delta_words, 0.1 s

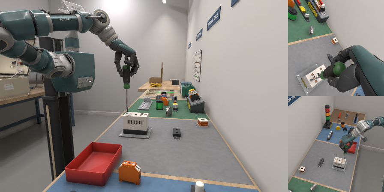R -74 37 691, 3 100 -3, 94 -2 33, 25, tips 16 26 124, 24 67 125, 6 65 125, -11 43 56, -22 42 51. Base. Camera 302, 0 19 98, 100 0 0

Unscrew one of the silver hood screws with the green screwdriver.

R right 1 up 2 away 1 cw 26 close 15t503523493i497485495m500492497r500500500l500500500 B500500500
